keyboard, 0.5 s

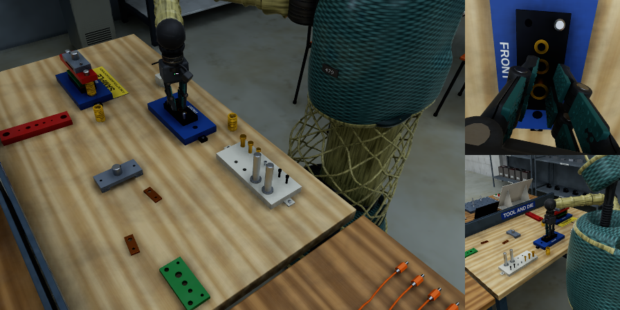R -173 740 1084, 0 100 0, -92 0 -40, 21. Base. Camera 1632, 1 67 74, 100 -1 0

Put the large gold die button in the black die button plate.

> f8 x21
